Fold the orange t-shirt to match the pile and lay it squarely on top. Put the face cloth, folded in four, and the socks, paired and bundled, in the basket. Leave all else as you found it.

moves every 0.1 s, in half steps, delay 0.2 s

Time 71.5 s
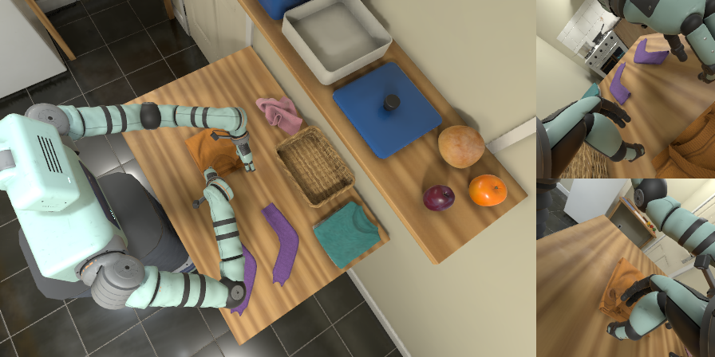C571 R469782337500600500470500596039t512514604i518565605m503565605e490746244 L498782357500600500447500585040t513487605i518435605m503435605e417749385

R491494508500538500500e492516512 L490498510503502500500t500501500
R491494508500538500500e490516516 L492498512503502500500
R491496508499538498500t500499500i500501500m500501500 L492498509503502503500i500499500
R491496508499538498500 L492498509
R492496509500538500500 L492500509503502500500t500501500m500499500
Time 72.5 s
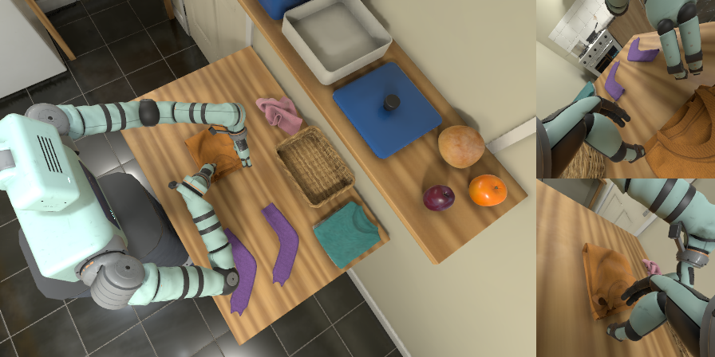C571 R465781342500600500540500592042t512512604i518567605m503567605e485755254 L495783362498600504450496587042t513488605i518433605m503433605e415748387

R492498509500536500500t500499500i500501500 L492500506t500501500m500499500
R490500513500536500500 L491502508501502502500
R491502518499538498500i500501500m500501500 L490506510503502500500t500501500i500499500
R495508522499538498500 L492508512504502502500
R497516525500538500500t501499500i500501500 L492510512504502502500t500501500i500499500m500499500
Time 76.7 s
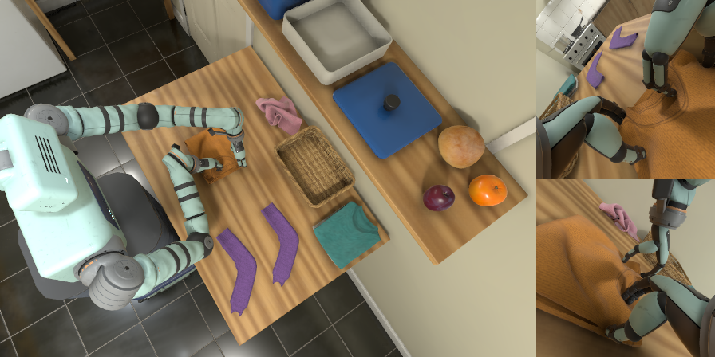C571 R465800356501600500597499526045t513511604i518568606m504569605e464768280 L491799369495599510455489589046t513490605i517431605m504431605e413752386

R503502500t502525492i499480496m500489498 L495502504t502475492i500518496m500511498
R502502499t501514495i500486497m500491499 L495500504t501488496i500510498m500508499
R502500499t500503500i500493499m500495500 L495500504t500499501i500504500m500504501
R502502499t500498502i500496500m500497501 L495500504t499503502i500502500
R502502499t500497502 L495502504t499503502i500502500m500501501
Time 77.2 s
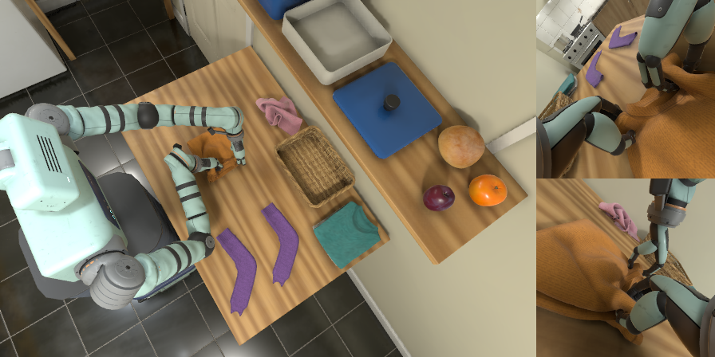C571 R466800357501600500597499526009t514534600i517555604m504557603e464767280 L491800370495599511455488589008t514466600i518447603m504444603e413752387

R503504500t500497502i500498501m500499501 L497504505t499506502i500499500m500499500
R503504500t500499501m500498501 L495502507t499508503i500498502m500499501
R504502499t500499501m500499501 L495502507t499509503i500497502
R504504499t501505499i500497499m500498500 L497504505t499506502
R503504500t501508498i500495499m500497500 L497504505t500495499i500504499m500503500
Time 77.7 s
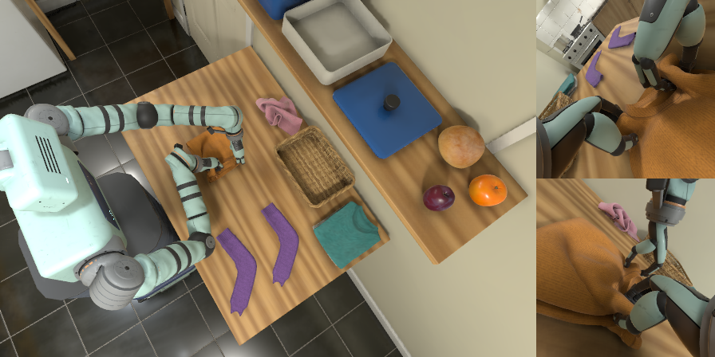C571 R467800357501600500597499526012t513528603i517552604m504554604e465766280 L490800371495599511455488589016t514473603i518445605m504443605e412752387

R503504500t502514496i500492498m500495499 L495504507t501484495i499511496m500506498
R504504499t502519492i500488496m500494498 L495504507t502476490i499517494m500509497
R504502499t503523489i499485494m500492497 Lt502477489i499515494m500508497
R503502500t503524489i499485494 L497502503m500506498
R504504499 L498504504t502480490i500514494
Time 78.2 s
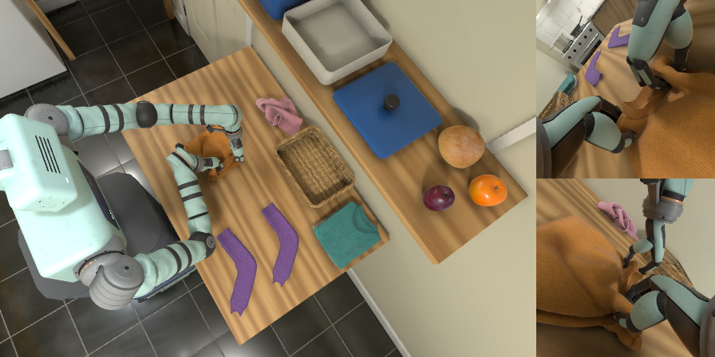C571 R468800357501600500597499526007t513531603i518550604m504551604e465766280 L489800373495599511455488589003t514466602i517450604m504450603e412752388

R504504499i500485494m500493498 L498504504t502480490m500505498
R504504499t503524488i499484493m500492497 L495502504t502479490i500515494
R506504501 L497504505m500506498
Rt503525488 L497504505i498516494
hold
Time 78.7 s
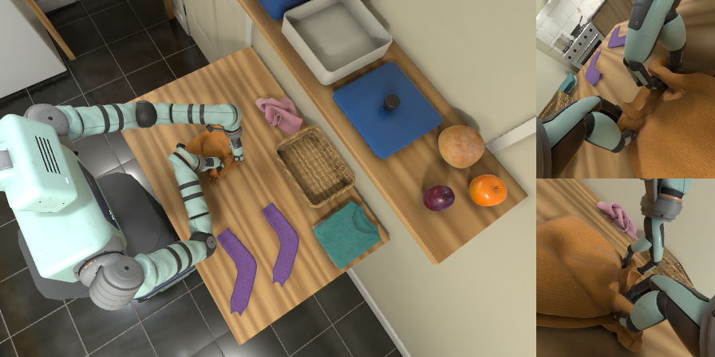C571 R469800358500600500596500526006t512531603i515549604m503550604e466766280 L489800373495599511455488589002t515464602i519450604m504450603e411752388

R502502499m501492497 Lt502479489i498517493
L498506501t502478489m500507497
hold
hold
R502504499 Li499518493
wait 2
R500494500 L497496503t502477488
R500484500 L495486504
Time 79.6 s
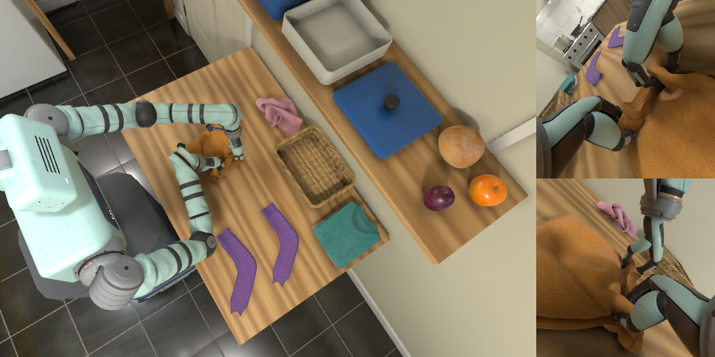C571 R469800358500600500596500526005t512531603i514549604m503549604e466765280 L489800374495599511455488589002t514465603i518450605m503451604e411752388

R498478501 L497480505m501507497
R496476501i502483493 L495476504i498518492
R494474502 L494474499
R496474501 L496474498
R497476500t505525488m501492497 L497474500
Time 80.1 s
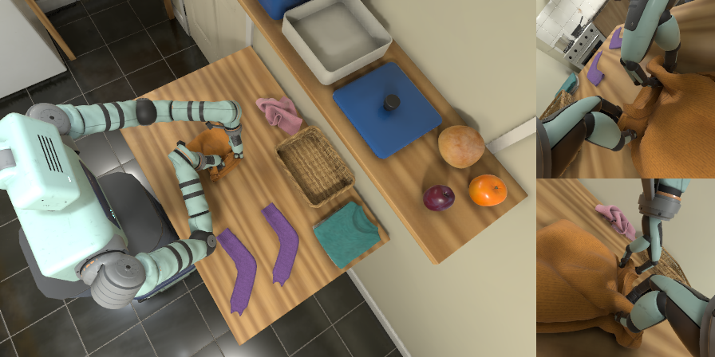C571 R469796358500600500597500526005t511531603i513549604m503549604e465766281 L489796375495599511455488589001t515465603i520451605m504452604e410752390

R496476501 L497476503
R497476503 L497476503m500508497
R498478501e503494507 L497478500
R497484500 L497486500
Lt501476488
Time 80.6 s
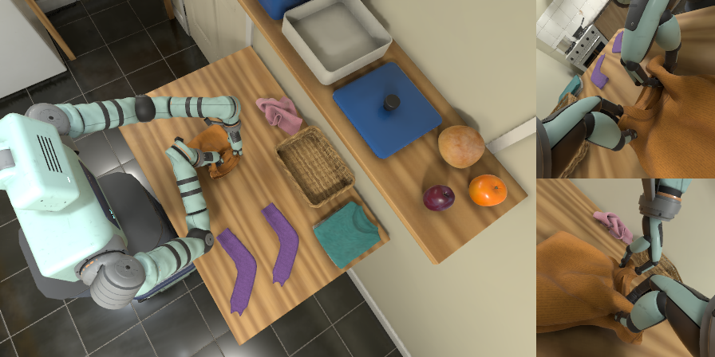C571 R469790359500600500597500526005t511531603i514549604m504549604e463766283 L488790375495599511455488589001t515465603i522451605m504451604e410750392

L499496498
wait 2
Li495517492
R500498497
Lt502476487m501509496
Li492514494
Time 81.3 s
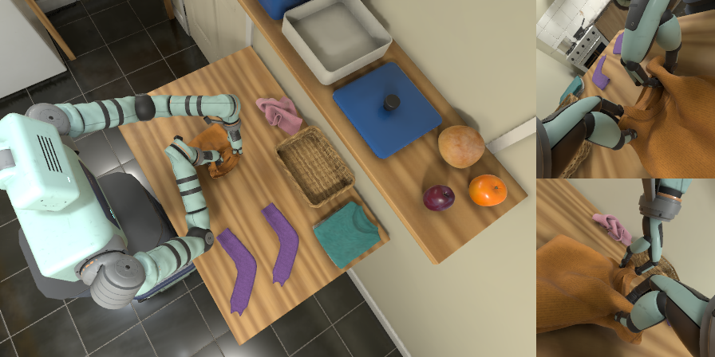C571 R468789359500600500597500526005t512531603i514549604m504549604e463766284 L488789376494599511455488589000t515464603i523452605m503452605e410750393

hold
hold
R497496497 Lt504477488i496517492m500509496
hold
hold
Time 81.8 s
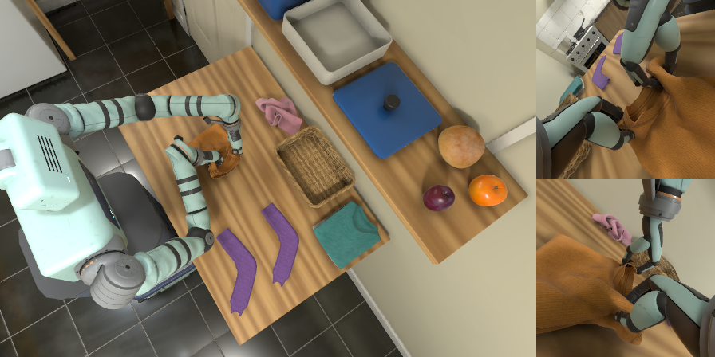C571 R469789359500600500597500526005t512531603i514549604m504549604e464766283 L488789375494599511455488589000t511463603i519453605m504451605e410750393

Lt504476487
Lm500510495
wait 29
R493480508500496500500 L492478509496496498500
R488462514500492500500 L487462518495492497500
R487456516500492500500 L484456521495490497500
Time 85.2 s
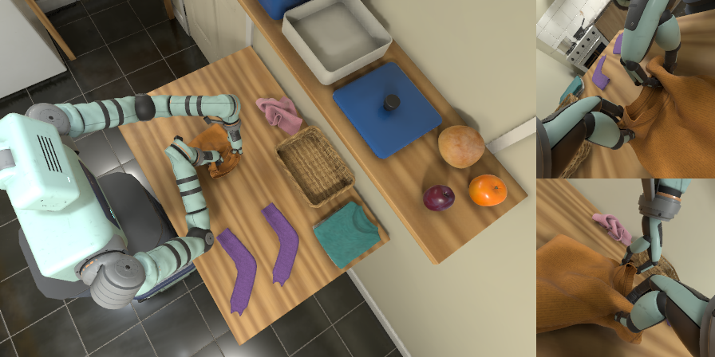C571 R468789359500600500597500526005t512531603i514549604m504549604e463766283 L488789375494599511455488589000t512463603i522454605m503451605e410750393

R489456512501492502500 L484456521492490496500
R492456506501490502500e504486515 L485454517492490496500
R497454503500490500500e507486512 L488454514493490495500
R499454498500488500500 L492454512495490497500
R499456498502486499500 L493456508495486497500
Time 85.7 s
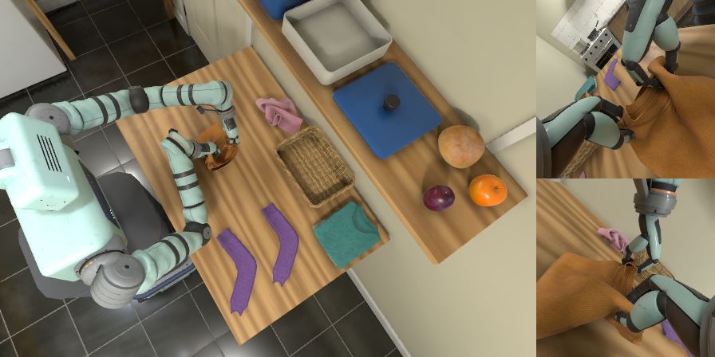C571 R466778363499600500594501534005t512531603i514549604m504549604e462764288 L484778381498600504447495585000t512463603i522454605m503451605e405748400

R502462496500482497500e533476499 L495462504496480498500
R505466493500476497500e557462488 L496468501499476498500
R508468491502474499500e565456481 L499470498500474497500
R514470489502474499500e564454477 L499470498500474497500
R517470486499474498500t503525488e550462475 L497470497500474497500
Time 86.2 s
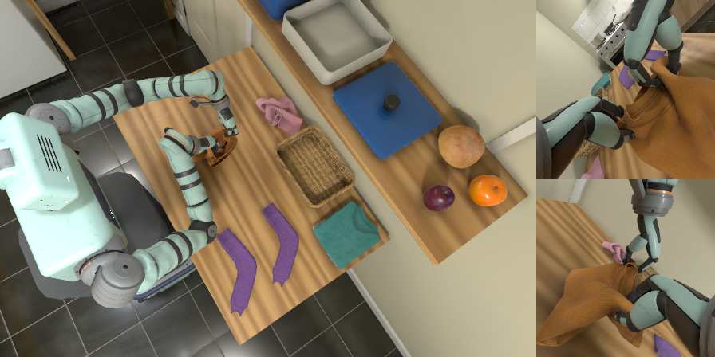C571 R467768363501600500587499549005t513532603i514549604m504549604e468758289 L483768383501600500434500575000t511462603i522454605m503451605e401747404

R519468485499474498500 L496468498500474497500
R520468487502474499500 L497470500500474497500
R524470486502474499500 L499472498502474499500
R526472484502474499500 L497472497502474499500
R526474484502474499500 L497474497500476497500
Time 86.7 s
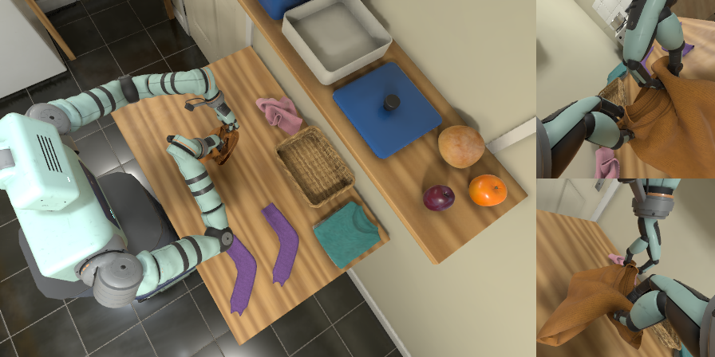C571 R472760360503600501572497569004t514532603i514550604m504549604e480750282 L483760383503600501417502556000t511462603i522455604m503451605e398745407

R526476484500474497500 L499476498499476498500
R526478484500474497500 L497478500499474498500e501498502
R524482486500474497500i503482492 L496480498502474496500e500502500
R523484487499474496500m500492496 L499482496501474494500
R521486488499474496500 L501484494501474494500
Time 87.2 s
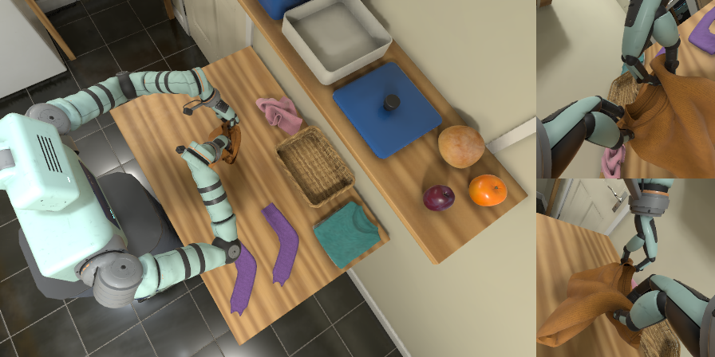C571 R479754357505600503552495585004t515532603i513550605m504548604e486747274 L483754383504600502406503534000t511462603i522455604m503451605e397743409

R521486488501476494500 L501486492501474494500
R524486488501476494500t501524488i503481492 L501486489499474493500
R526486487499474493500 L504486486499476493500
R528486487499474493500 L505486483501476494500
R530488489501476494500t498525488 L506486482501474494500
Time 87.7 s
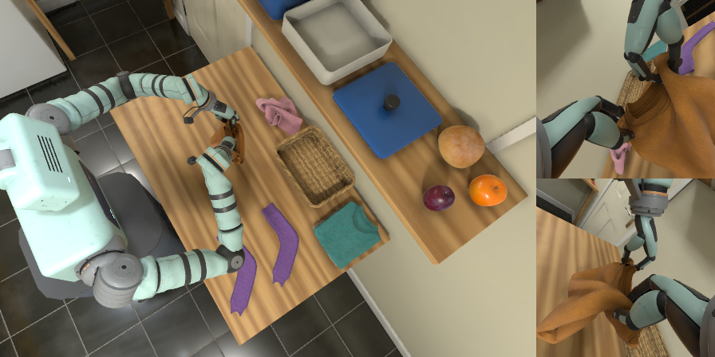C571 R487750354509600504527493596004t518533603i519550605m503548604e489745267 L484750381510599504401509507000t510462602i522455604m503450605e398743409

R530488489501474494500t497526487i493483492 L508488481501474494500
R531488488501474494500m501492497 L506488479501476494500
R531490488499474493500i495481492 L507488477499474493500
R531490488499474493500e502498496 L508490475499474493500
R531490488501476494500e502498499 L508490475501474494500
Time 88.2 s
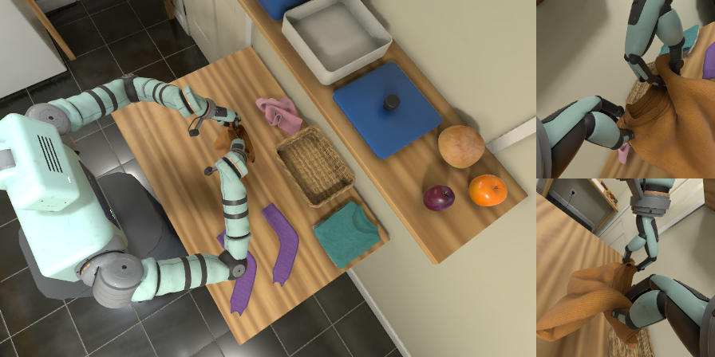C571 R495748352513599507505492600003t517533603i515551605m503547604e491744263 L486748377513599507402514485000t510462602i522455604m503450605e402743406

R532492489498476494500t497527487m500491496e502494499 L508490475501476494500i495514493
R534492488498474494500 L510492474501476494500
R532492489501476494500t497528486 L510494477501476494500
R519496492502486496500t497529486 L506496485500484497500i500517492
hold
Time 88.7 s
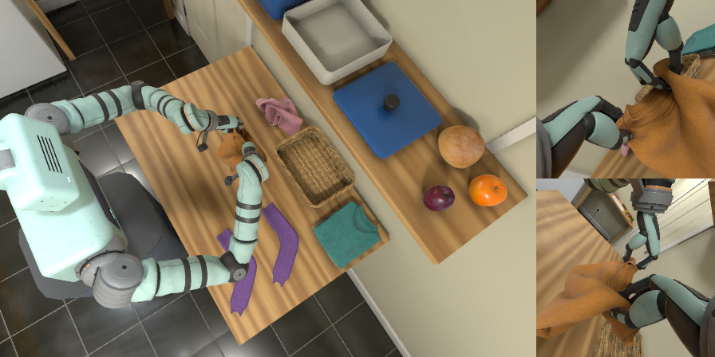C571 R505746349516598510480494598004t520531604i525548605m504547605e492742262 L489746371517598510410519462000t507462602i516454604m503449606e410743399

R497496500499500498500 L494496499
hold
R497496500 Li498516492
Rm500490495
hold
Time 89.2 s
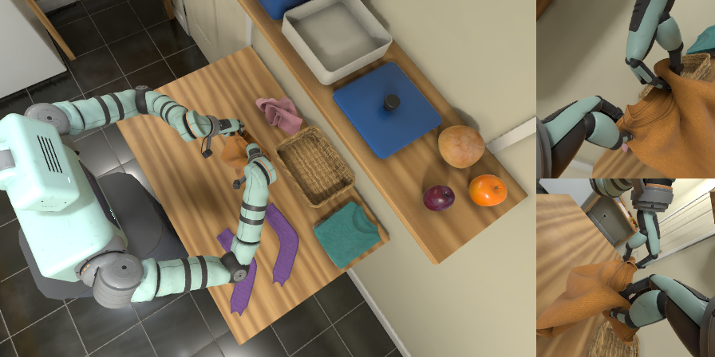C571 R507746348517598511474494596004t520531604i525548605m504547605e492741261 L490746369517598511413520455000t507462602i518455605m503449606e412743396

hold
hold
hold
hold
hold
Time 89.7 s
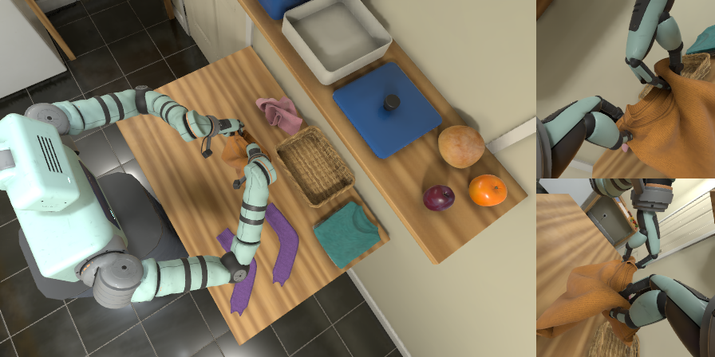C571 R507746348517598511474494596004t520531604i525548605m504547605e492741261 L490746369517598511413520455000t508462602i519455605m503449606e412743396

hold
hold
hold
hold
hold
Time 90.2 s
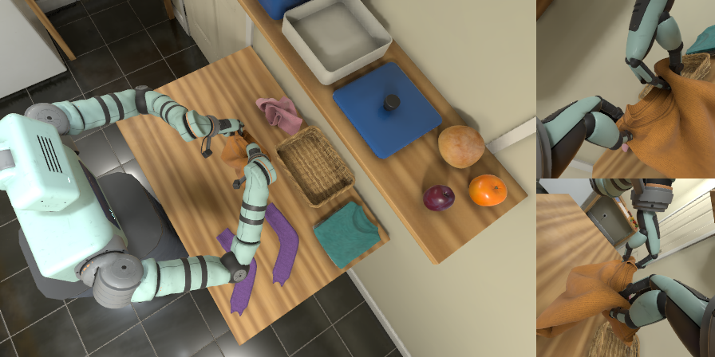C571 R507746348517598511474494596004t520531604i525548605m504547605e492741261 L490746369517598511413520455000t508462602i519455605m503449606e412743396

hold
hold
hold
B500496500
B499487500
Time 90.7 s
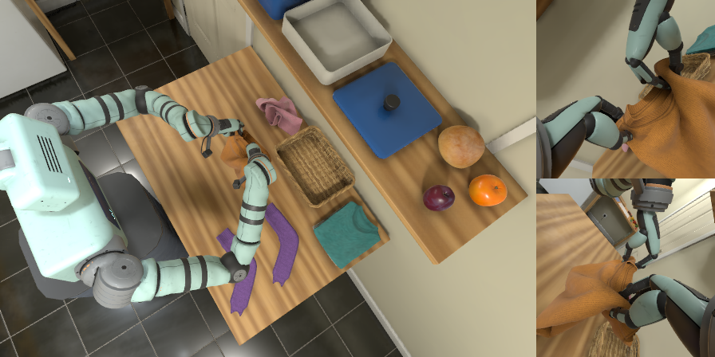C571 R507746348517598511474494596004t520531604i525548605m504547605e492741261 L490746369517598511413520455000t508462602i519455605m503449606e412743396

B499478500
B499469500
L504496489 B498460500
B497452500
B497446500
